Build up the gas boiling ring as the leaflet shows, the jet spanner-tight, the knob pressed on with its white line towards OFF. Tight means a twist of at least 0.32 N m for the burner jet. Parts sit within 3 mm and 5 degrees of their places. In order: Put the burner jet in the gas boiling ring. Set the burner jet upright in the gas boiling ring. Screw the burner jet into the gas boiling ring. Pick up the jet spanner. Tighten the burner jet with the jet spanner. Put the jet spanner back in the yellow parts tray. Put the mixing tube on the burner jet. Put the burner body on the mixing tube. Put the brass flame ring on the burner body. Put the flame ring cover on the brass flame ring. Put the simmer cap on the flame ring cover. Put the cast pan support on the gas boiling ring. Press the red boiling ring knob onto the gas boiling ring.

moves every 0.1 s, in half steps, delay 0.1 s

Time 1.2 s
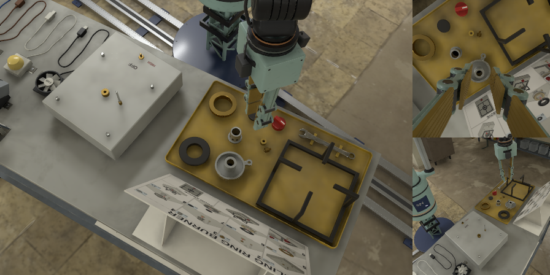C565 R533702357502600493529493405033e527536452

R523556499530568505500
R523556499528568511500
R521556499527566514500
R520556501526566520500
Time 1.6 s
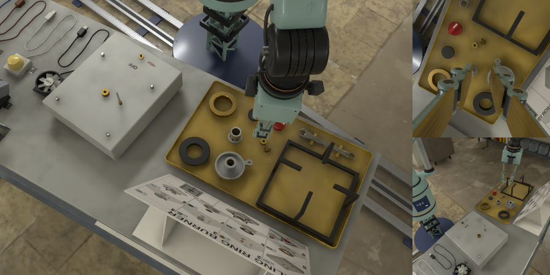C565 R538713357499599514479514403033e531550436

R521558499525566524500
R523558499524564528500
R522556501523564532500
R521556499520562537500
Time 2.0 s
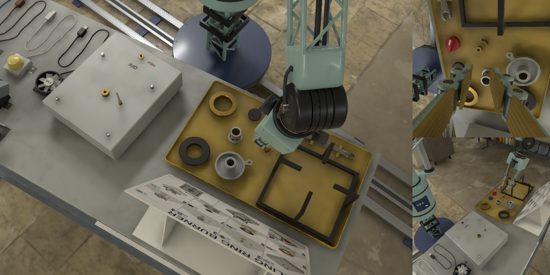C565 R542725357493594534433521429033e537569420

R523558499520558539500
R524566501517552541500
R521576505514542536500
R521576509510524521500
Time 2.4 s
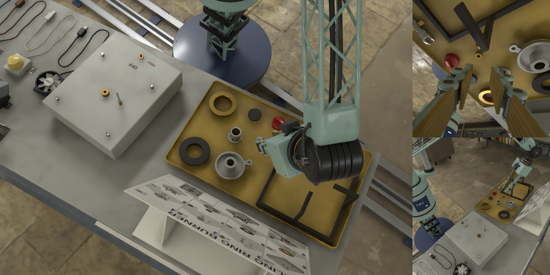C565 R547737357485585551406505465033e544591407

R514570511505508507500
R505552515
R499532512
R498512508
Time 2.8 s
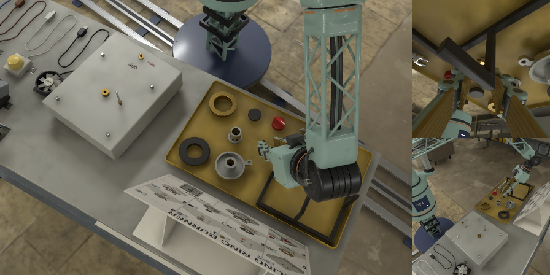C565 R549751359483581556404500472033e548606401

hold
hold
hold
hold
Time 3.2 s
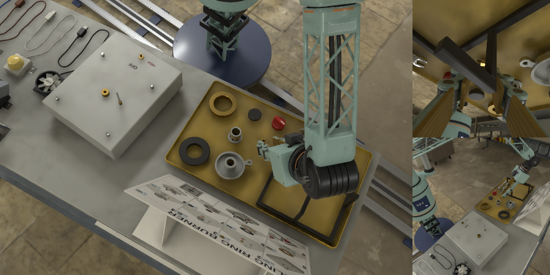C565 R549751360484582555404500471033e548605401

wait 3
R500508502
R499516504
R499522506
R499518504
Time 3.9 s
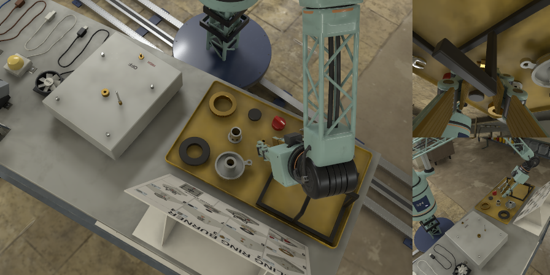C565 R549753360484582555404500471033e548606401

R500512502
hold
hold
R500498500500500500468
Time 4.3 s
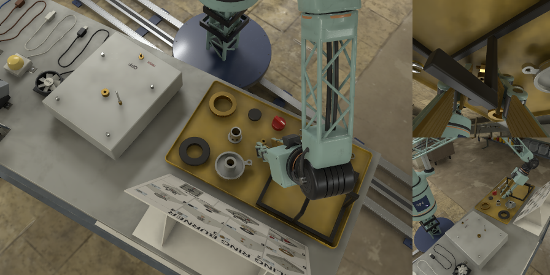C565 R549756361484582555404500471033e548607401

hold
R500500500
hold
hold
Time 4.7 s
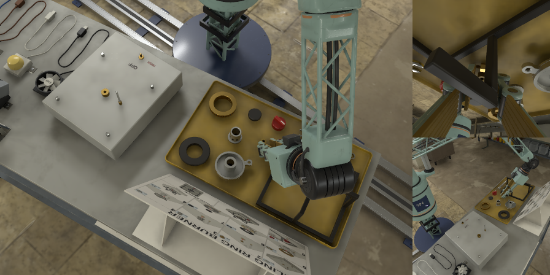C565 R549755361484582555404500471021e548607401

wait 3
R498488500
R491472502
R465456508498502500500
R437450514498508500500
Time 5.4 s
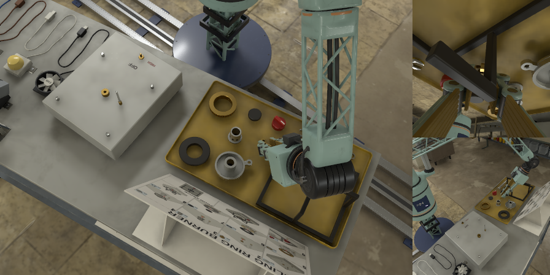C565 R548753361484582555404500471021e548605401

R415450520500524500500
R405456521502540498500
R404460523504556499500
R406464524504566499500
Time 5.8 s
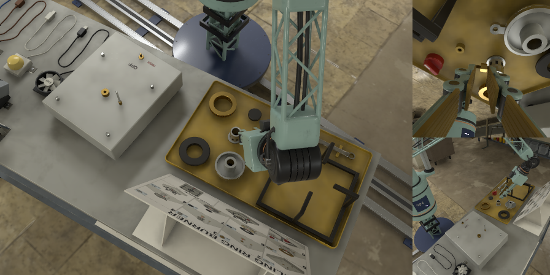C565 R532743365492583555401499487021e533593405

R411466521502570498500
R411466521500570498500
R410466518500570498500
R411464521500570498500
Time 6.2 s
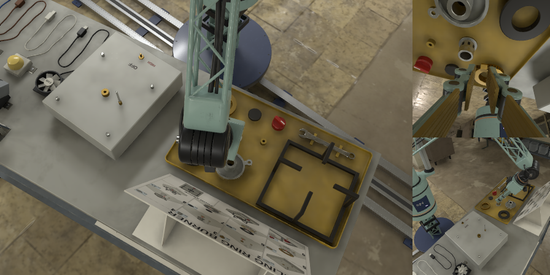C565 R513736369520582553406500535021e506585410

R411466521500568498500
R411464521500568498500
R411464521500570500500
R411466521500570500500
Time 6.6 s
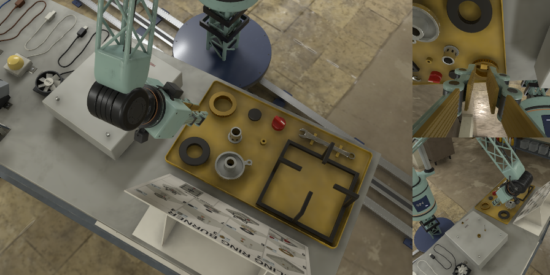C565 R495728374544582537435501576021e482575421

R411466521500568500500
R410468518500568500500
R409470520500568500500
R407474520500568500500
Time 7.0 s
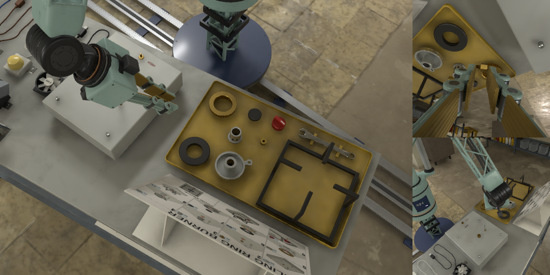C565 R476721378557581510482500598021e464563438

R407478522500568502500
R407480522500568502500
R407486522500568502500
R405492521500568502500
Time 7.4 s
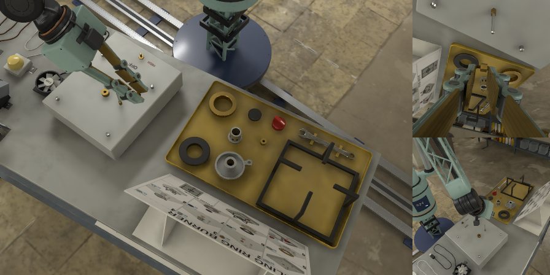C565 R456717382556581481532500595021e452554455

R403500521502568502500
R403504521502566502500
R400512522502556502500
R400518522501544504500
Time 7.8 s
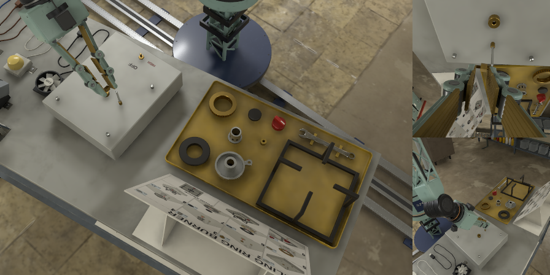C565 R435716387541581457573499568021e445548469

R418524518501528504500
R442530513501514504500
R464532506
R477532503
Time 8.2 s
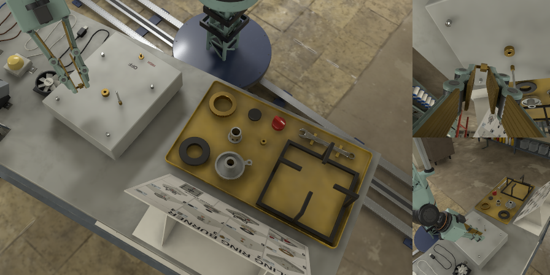C565 R418721391529581449587500550021e437550474

R485532503
R489536502
R494536501500500500500
R498536500
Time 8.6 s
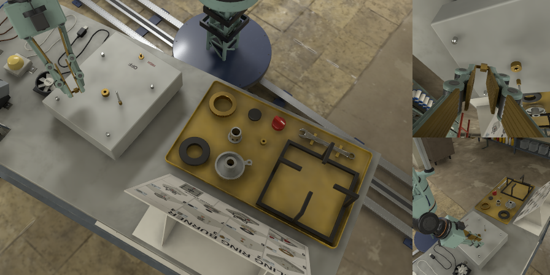C565 R414728392529581449587500550021e432555472

R500532500
R500526500
R500514502
R500506500
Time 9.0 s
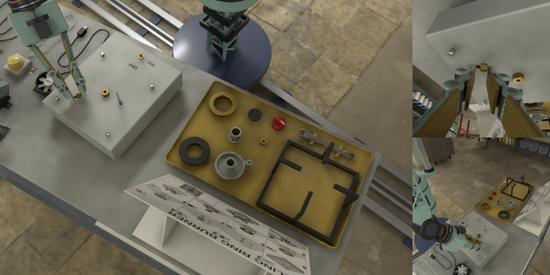C565 R414734392529581449587500550021e429560469

hold
hold
hold
hold
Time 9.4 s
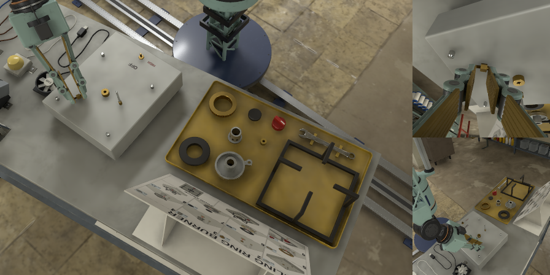C565 R414735392529581449587500550021e429560469

hold
R500502500500500500511
hold
hold
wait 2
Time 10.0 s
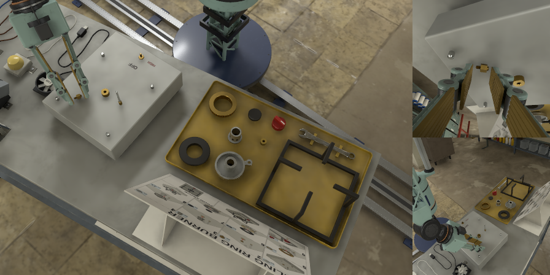C565 R414735392529581449587500549032e428560469

hold
R504488501
R507478504501498504492
R509476506506488520500
R511484505512478538500
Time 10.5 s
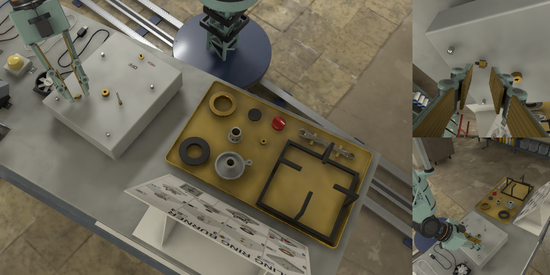C565 R414733393527582450586502551032e430558470

R510490502517470553500
R507492504519466560500
R505494503521462562500
R505494503521462562500
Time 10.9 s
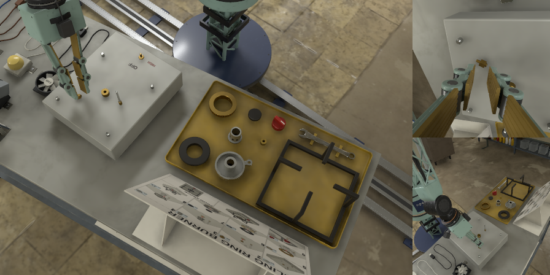C565 R416730393505592462567525570024e445549467

R505496503521462562500
R507498506521460562500
R507500506521458562500
R506500508521458562500
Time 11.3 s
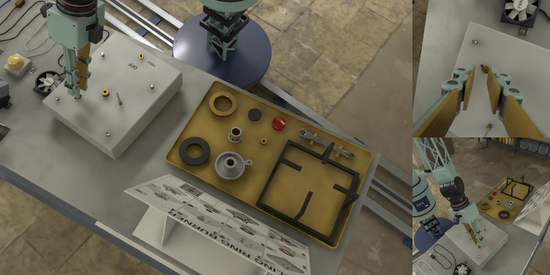C565 R417729394475593472530535589024e463543460

R506498508521458560500
R507498504519458560500
R505498503519458560500
R506496501520458558500
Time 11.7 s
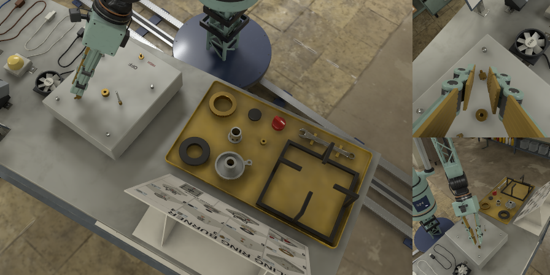C565 R418728395448580470487526595024e475546451

R506494501518460555500
R508496502515462551500
R506506499510474537500
R501514496505486522500
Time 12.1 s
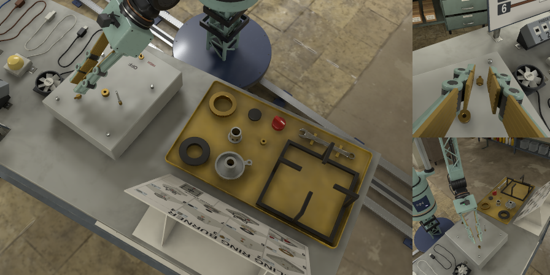C565 R420727395432563461453504588024e480555438

R494522492
R487522493
R491516496
hold
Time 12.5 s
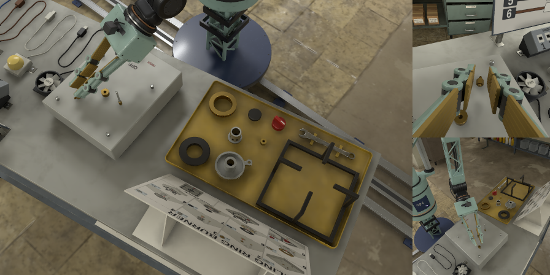C565 R418731394430559460450500587024e479563432

hold
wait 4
R497508497
R493516496
R493520496
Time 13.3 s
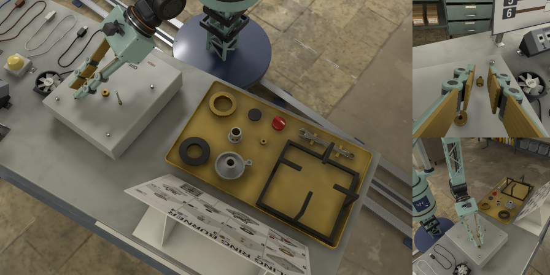C565 R418732394430559460450500587024e478564431

R495518497
hold
hold
R502500502
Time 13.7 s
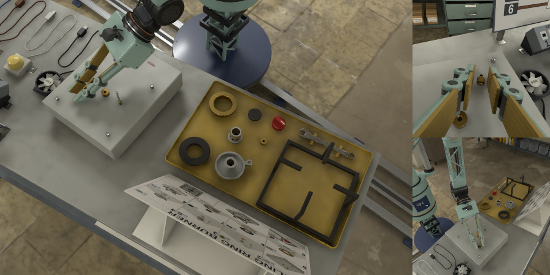C565 R417736393430559460450500587024e476568428

R500502502500500500476
hold
R500500500
hold
